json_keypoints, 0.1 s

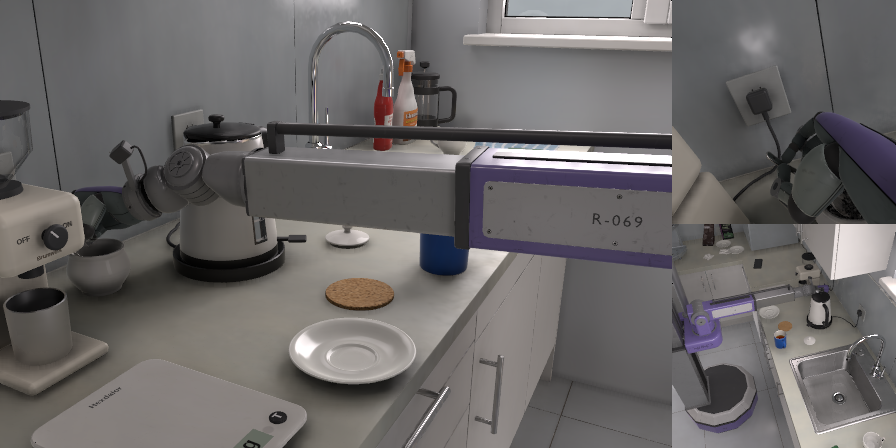R 955 160 91, 37 75 -55, 91 -41 6, 0, tips 17 38 104, 19 54 103, 7 33 75, -8 29 68, -17 31 60. Camera 209 697 407, 45 -83 -33, -88 -48 0
{"arm": {"points": [910.5, 70.3, 157.2, 946.3, 163.8, 90.3, 964.4, 155.6, 91.5], "thumb": [17.4, 38.5, 103.7], "index": [19.4, 54.5, 103.2], "middle": [6.7, 32.6, 74.8], "ring": [-7.7, 29.1, 67.8], "little": [-16.7, 30.6, 60.0]}}

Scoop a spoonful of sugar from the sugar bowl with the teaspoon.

{"arm": {"points": [912.6, 74.1, 159.9, 943.6, 160.7, 82.2, 962.0, 153.1, 83.7], "thumb": [18.4, 40.7, 102.2], "index": [20.5, 51.6, 101.2], "middle": [6.6, 32.2, 75.4], "ring": [-7.9, 29.1, 66.2], "little": [-16.1, 30.9, 61.4]}}
